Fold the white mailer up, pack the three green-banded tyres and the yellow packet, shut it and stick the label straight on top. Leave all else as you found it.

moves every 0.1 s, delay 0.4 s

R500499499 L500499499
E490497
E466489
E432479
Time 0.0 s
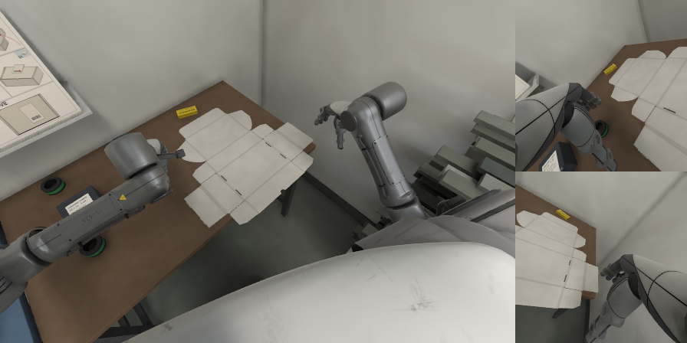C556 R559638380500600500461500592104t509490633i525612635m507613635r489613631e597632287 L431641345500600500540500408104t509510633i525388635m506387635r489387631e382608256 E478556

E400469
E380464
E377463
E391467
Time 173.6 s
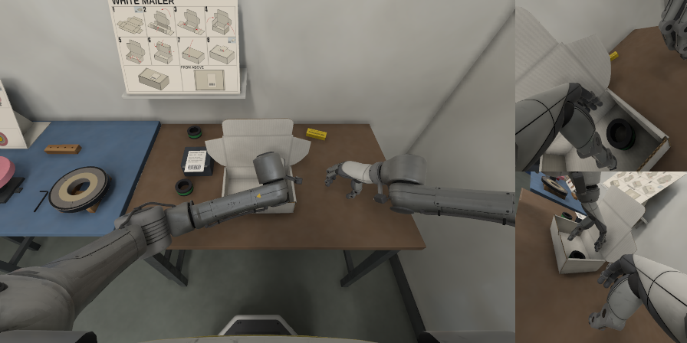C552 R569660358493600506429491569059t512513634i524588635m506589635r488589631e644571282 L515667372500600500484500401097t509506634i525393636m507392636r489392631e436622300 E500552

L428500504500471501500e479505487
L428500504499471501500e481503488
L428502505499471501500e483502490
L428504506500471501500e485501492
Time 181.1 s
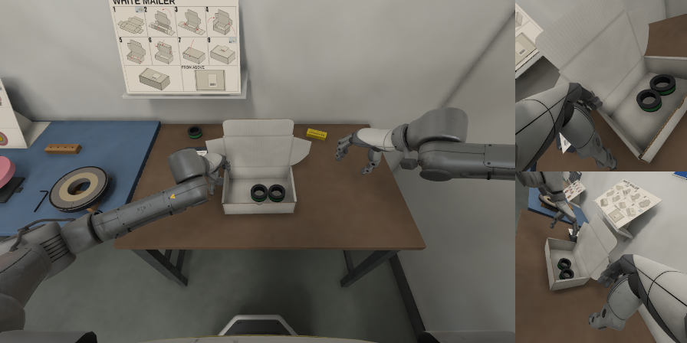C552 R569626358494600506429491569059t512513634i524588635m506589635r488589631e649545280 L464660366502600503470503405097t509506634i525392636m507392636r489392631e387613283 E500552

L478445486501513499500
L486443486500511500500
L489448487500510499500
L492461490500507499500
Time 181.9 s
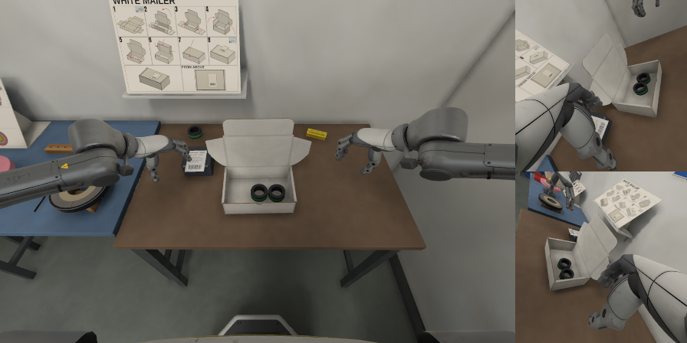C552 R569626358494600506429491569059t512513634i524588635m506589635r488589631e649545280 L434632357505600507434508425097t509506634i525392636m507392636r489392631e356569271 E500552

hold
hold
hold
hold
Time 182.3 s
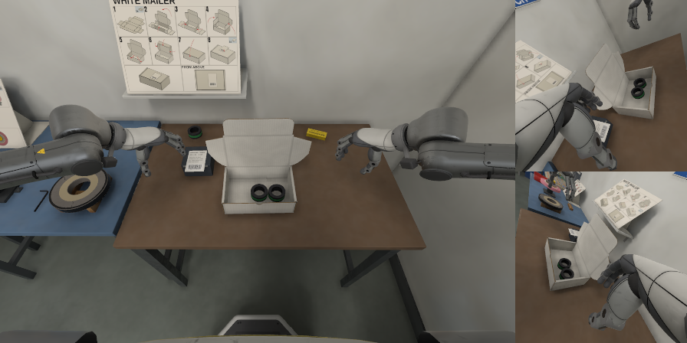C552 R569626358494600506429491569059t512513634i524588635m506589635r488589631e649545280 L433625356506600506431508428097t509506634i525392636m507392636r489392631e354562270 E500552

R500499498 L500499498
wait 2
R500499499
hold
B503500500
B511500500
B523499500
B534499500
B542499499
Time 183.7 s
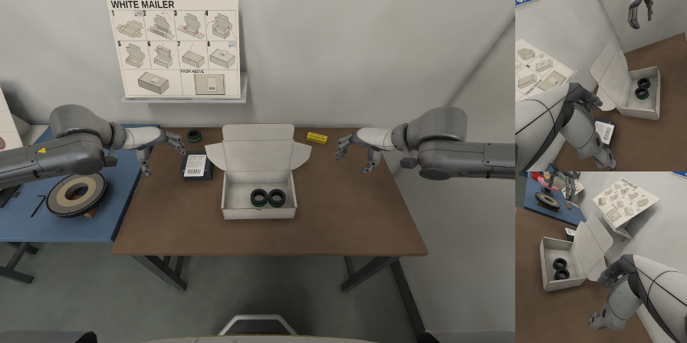C551 R569625360494600506429491569059t512513634i524588635m506589635r488589631e649545283 L433625357506600506431509428097t509506634i525392636m507392636r489392631e354562273 E500552

B524499500
B512500500
hold
hold
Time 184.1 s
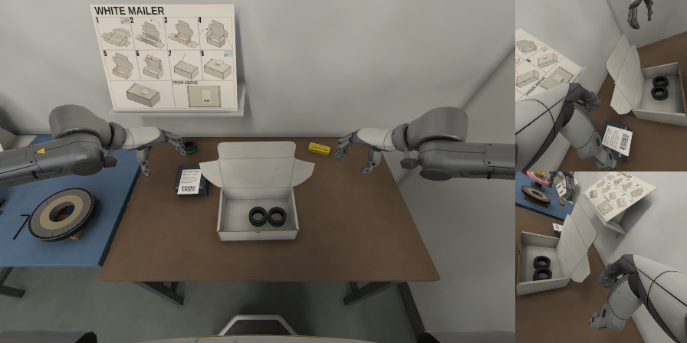C552 R569626358494600505429492569059t512513634i524588635m506589635r488589631e649545278 L433626355506600505431508428097t509506634i525392636m507392636r489392631e354562268 E500552

hold
hold
hold
hold
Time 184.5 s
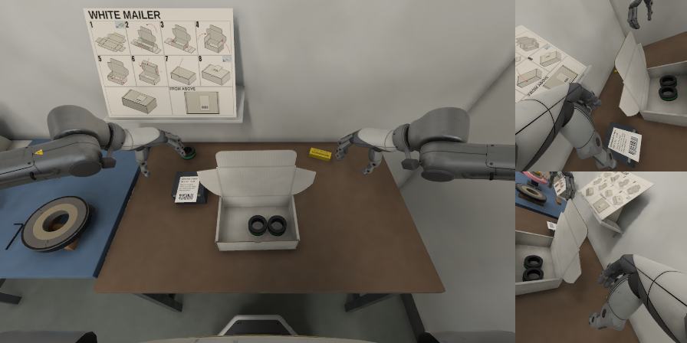C552 R569626357494600506428491569059t512513634i524588635m506589635r488589631e649544278 L433625355506600505431508428097t509506634i525392636m507392636r489392631e354561268 E500552

hold
hold
hold
hold
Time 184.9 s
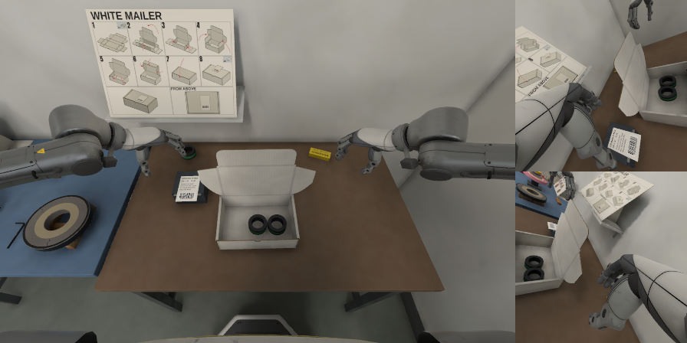C552 R569626358494600506429491569059t512513634i524588635m506589635r488589631e649545280 L433625356506600505431508428097t509506634i525392636m507392636r489392631e354562270 E500552

R500501500 L500501500
R500505500e499506502 L500505500e501506502
R500511499e499513502 L500511499e501513502
R500518498e499519502 L500517498e501520502
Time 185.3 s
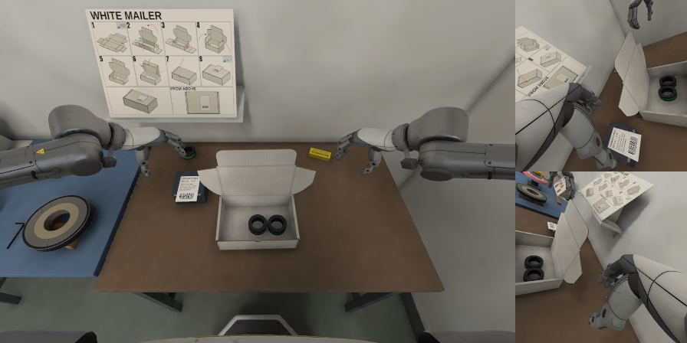C552 R569626358494600506428491569059t512513634i524588635m506589635r488589631e649545280 L433625356506600506431508428097t509506634i525392636m507392636r489392631e354562270 E500552

R500523498e499524502 L500523498e501524502
R500528498e499528503 L500528499e501528502
R499527499e499527503 L500527499e501528502
R499523499e499524502 L500523499e501525502
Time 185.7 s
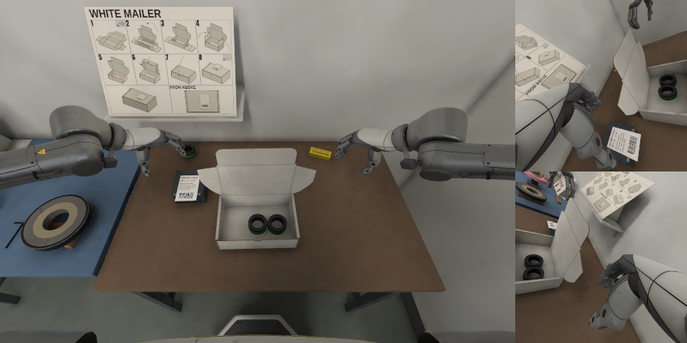C552 R569626358494600506428491569059t512513634i524588635m506589635r488589631e649546280 L433626356506600505431508428097t509506634i525392636m507392636r489392631e354563270 E500551

R500521499e499523502 L500521499e501523502
R500521498e499523501 L500520498e501523502
R500521498e499523502 L501520498e501523502
R500521499e499522502 L501521499e501523502
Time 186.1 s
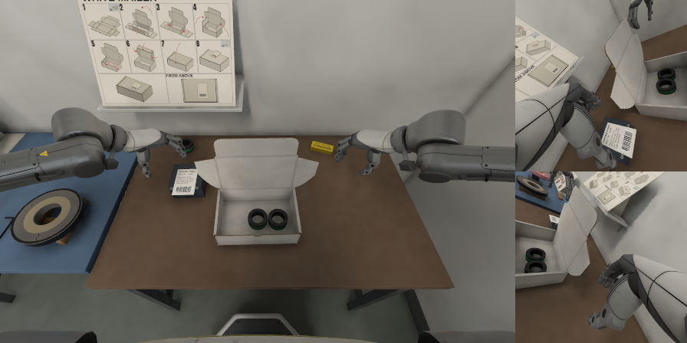C552 R569628358494600506428491569059t512513634i524588635m506589635r488589631e649546280 L433627356506600505431508428097t509506634i525392636m507392636r489392631e354563270 E500552

R500519499e499521502 L500520500e501522502
R500518499e499520502 L500519499e501521502
R500518499e499520501 L500517499e501520502
R500515499e499518501 L500514499e500518502
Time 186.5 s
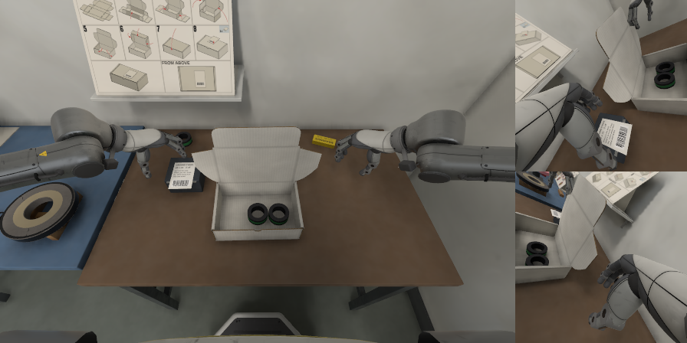C552 R569627358494600506428491569059t512513634i524588635m506589635r488589631e649546280 L433627356506600505431508428097t509506634i525392636m507392636r489392631e354563270 E500552

R500508499e499511501 L500508499e500513501
Le500505501
hold
hold
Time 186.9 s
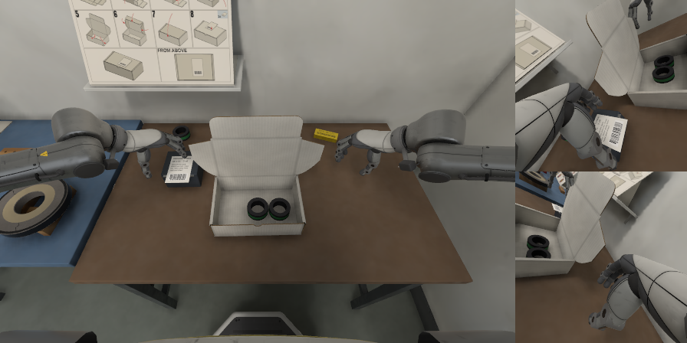C552 R569627358494600506428491569059t512513634i524588635m506589635r488589631e649546280 L433627356506600505431508428097t509506634i525392636m507392636r489392631e354563270 E500552

hold
R500500499
L498499503501498500500
L495499509503494499500
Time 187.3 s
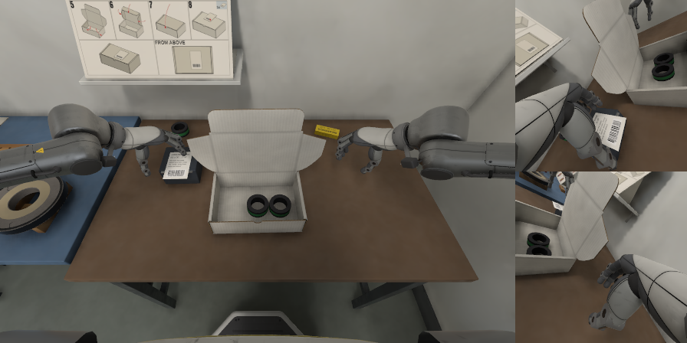C552 R569625358494600506429491569059t512513634i524588635m506589635r488589631e649544280 L433625356506600506431508428097t509506634i525392636m507392636r489392631e354562270 E500552

L491499519505487497500
L486498532508479496500
L482499543511473495500
L481500549513471495500
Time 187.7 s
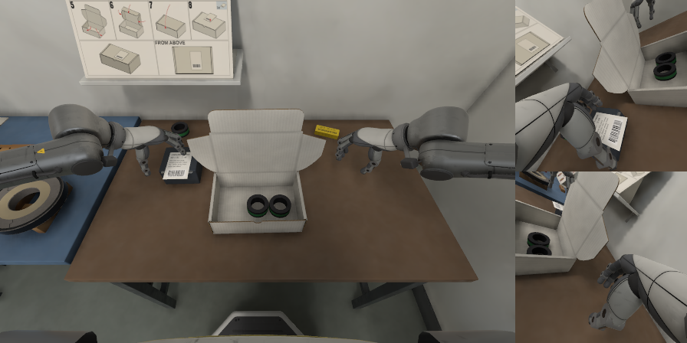C552 R569626358494600506429491569059t512513634i524588635m506589635r488589631e649544280 L432625357506600507433509427097t509506634i525392636m507392636r489392631e354562270 E500552

L483503553513472495500
L487507555511475496500
L492512555509479498500
L497516554507484500500
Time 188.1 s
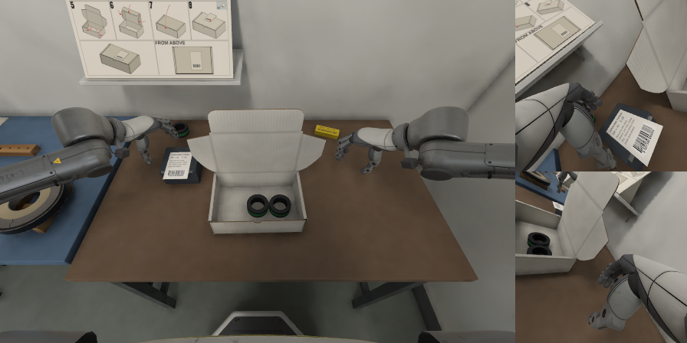C552 R569626358494600506429491569059t512513634i524588635m506589635r488589631e649544280 L426624372508598521460522411097t509506634i525392636m507392636r489392631e356574270 E500552

L501519552506488501500
L501521547504491501500e541521531
L501524540e536513528
L501527534501498500500e532508525
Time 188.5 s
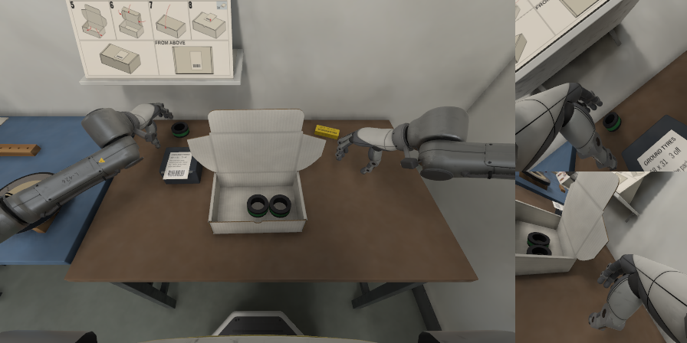C552 R569626358494600506429491569059t512513634i524588635m506589635r488589631e649544280 L420628396504593535492535407097t509506634i525392636m507392636r489392631e369596277 E500552

L501526527500499500500
L500520520
L500513512500500501500
hold
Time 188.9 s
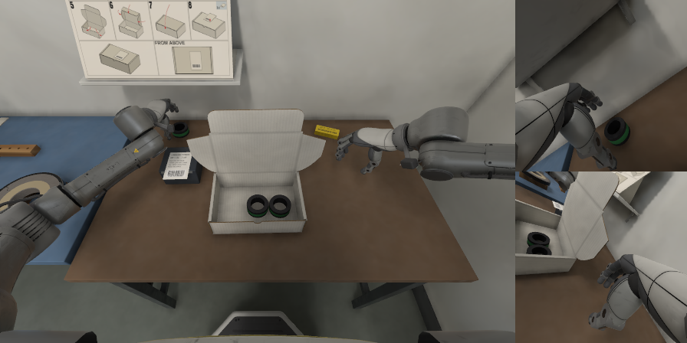C552 R569626358494600506429491569059t512513634i524588635m506589635r488589631e649545280 L419638415500592538501538408097t509506634i525392636m507392636r489392631e384605289 E500552

hold
L499499499
hold
hold
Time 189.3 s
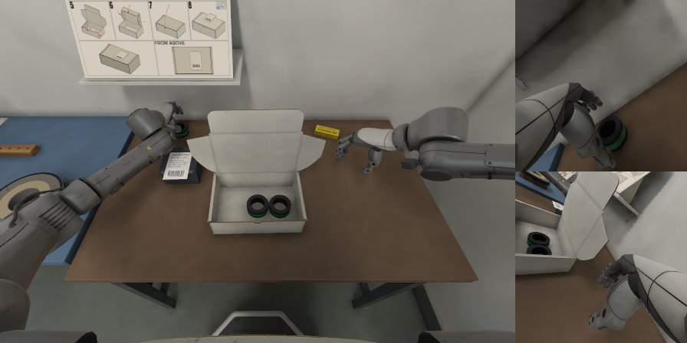C552 R569626358494600506429491569059t512513634i524588635m506589635r488589631e649545280 L419646423499593537501537407097t509506634i525392636m507392636r489392631e393606296 E500552

hold
hold
L501499500
hold
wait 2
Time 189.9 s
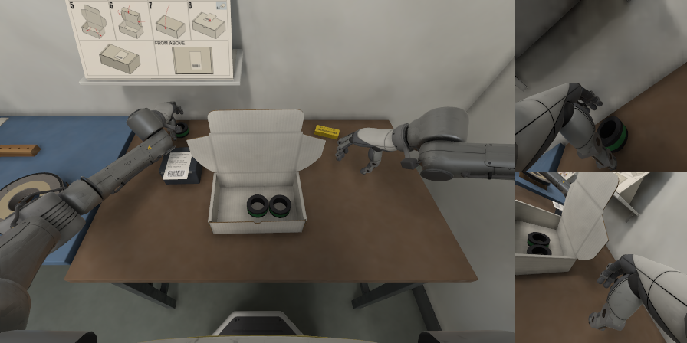C552 R569626358494600506429491569059t512513634i524588635m506589635r488589631e649545280 L419646423499593537501537407097t509506634i525392636m507392636r489392631e393606296 E500552

L500504502496500500500t501496500i500503500m500503500r500503500
L499509505492500500500t501493500i500507500m500506500r500507500
L499513508488500500500t501491500i500509500m500509500r500510500
L499515508486500500500t502490500i500510500m500510500r500510500
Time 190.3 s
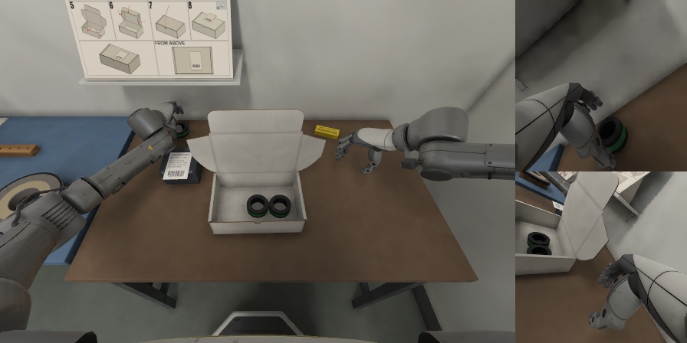C552 R569626358494600506429491569059t512513634i524588635m506589635r488589631e649545280 L420646424499593537501537407097t509506634i525392636m507392636r489392631e394606297 E500552

L500512506487500500500t502490500i500510500m500511500r500510500
L499509503489499500500t502490500i500510500m500511500r500510500
L499504501t502490500i500510500m500511500r500510500
L499501499498500500500t500498500i500500499m500499500r500504500
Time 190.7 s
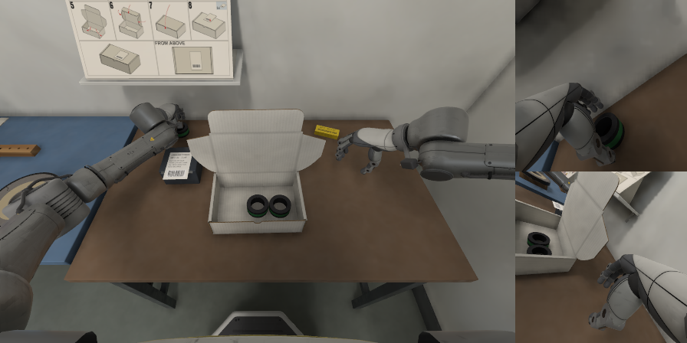C552 R569626358494600506429491569059t512513634i524588635m506589635r488589631e649545280 L419652426499597525501525403081t511497634i525401636m507400636r489401631e396602302 E500552

Lt500486499i499504499m500501499
Lt501474496i499511499m500505498
Lt502470495i499515499m500509498r500499500
Lt501472495
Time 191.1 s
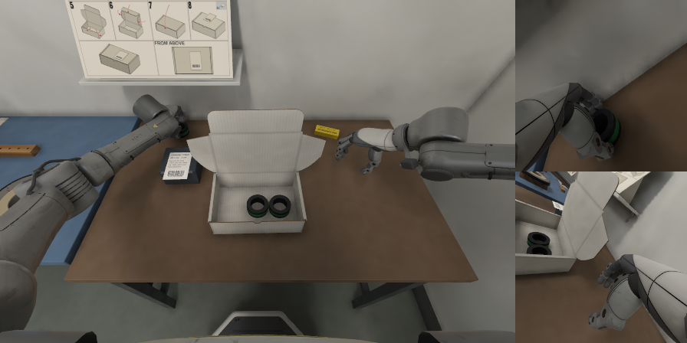C552 R569626358494600506429491569059t512513634i524588635m506589635r488589631e649545280 L419655427500599513502513401061t512489634i525412636m507411636r489413631e400596309 E500552

Lt502469494i499521497m500514498r500503500
Lt502469494r500505500
L500498498t502469494i498520497
L500493493503500500500t502468493
L500485486507500500500t502469494i498518498r500504499
L499473477509500500500t502470494m499512498
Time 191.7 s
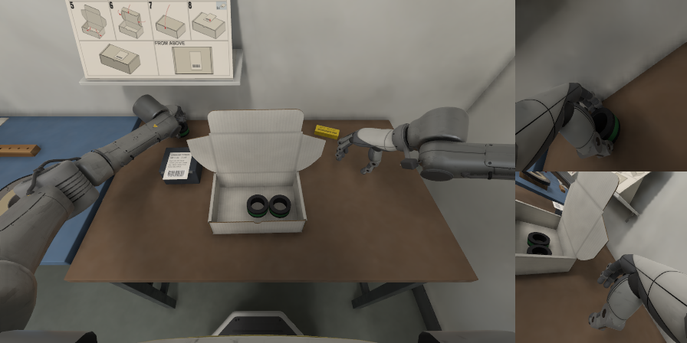C552 R569626358494600506429491569059t512513634i524588635m506589635r488589631e649545280 L419656427500599512502512401059t513485634i525411635m507409635r489413631e401596310 E500552

L499463469510500500500t502471494i498517498
L499459464510500500500t502471495i498516498e465503468
L500461461509500499500t501472495i499515498m500510498r500502500
L500467453t501473495
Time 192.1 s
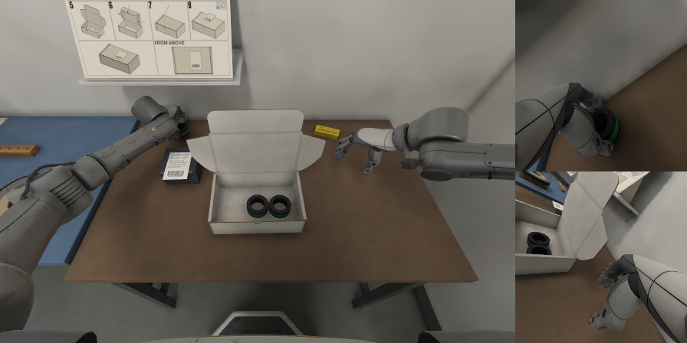C552 R569626358494600506428491569059t512513634i524588635m506589635r488589631e649544279 L419653424499599517502517401058t513486634i525412635m507410635r489416631e396598305 E500552

L500474443501501500500t501473495
L500480435497503500500t501473495e465488462
L501485431495506500500t501474495i498514498e464481461
L503490430495514501500t501474495e462472459
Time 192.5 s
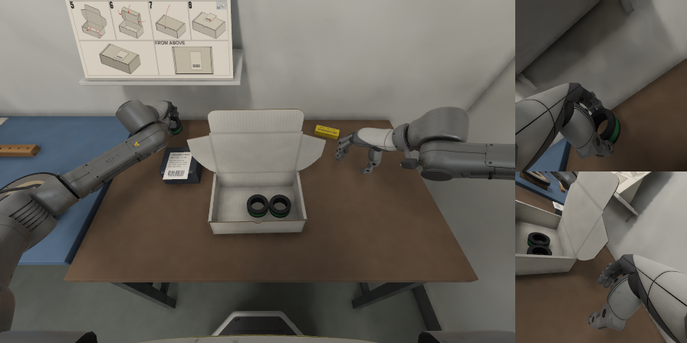C552 R569626358494600506429491569059t512513634i524588635m506589635r488589631e649544280 L420637411499595531502531405059t512486634i525413635m506410635r488417631e382600291 E500552

L505495429494522502500t501474495
L508499430494530501500t501473495
L511501431494535501500t501472495i499515498
L517502433494536501500t501472495
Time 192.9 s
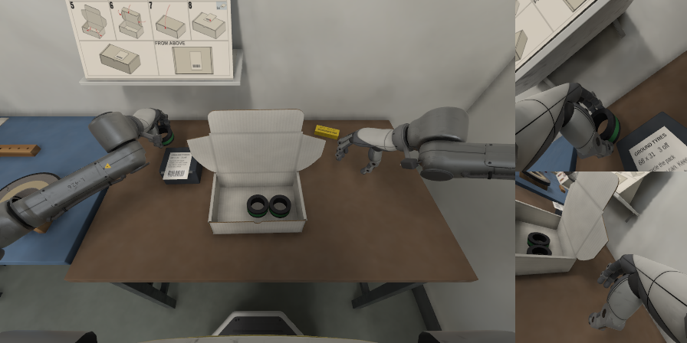C552 R569626358494600506428491569059t512513634i524588635m506589635r488589631e649545280 L421628385500595530498530405059t512487634i525413635m506410635r488417631e368597274 E500552

L526502438494534501500t501472495
L543502454495526501500t501472495m500510499
L558502472496516501500t501472495
L568502488496507501500t501472495
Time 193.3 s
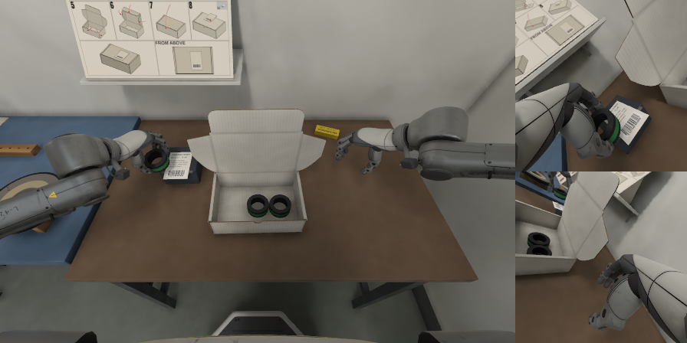C552 R569626358494600506428491569059t512513634i524588635m506589635r488589631e649545280 L424627360506597523466524409059t512487634i525413635m506411635r488417631e353578256 E500552

L571501497497502502500t500472495e535554552
L572500501t500473495e545553555
L569501501499498501500t500473495i499514498r501502500
L556512500499488501500t500473495
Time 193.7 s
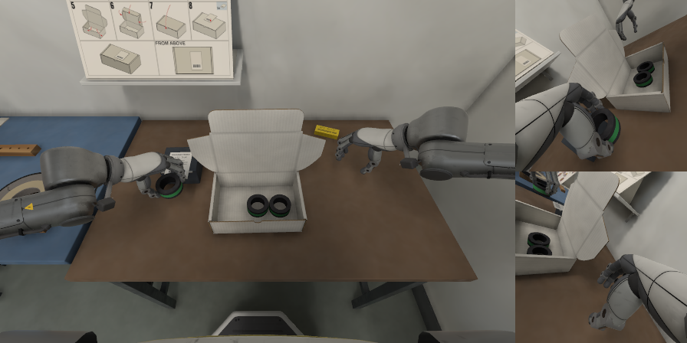C552 R569626359494600506429491569059t512513634i524588635m506589635r488589631e649545281 L439629338511598513431518430059t512487634i525413635m506411635r488417631e352571258 E500552

L540523500500477501500t500473495
L521532498500468500500t500473495
L506536498501464500500t500473495m500509498
L500536498501466500500t500473495e541546476
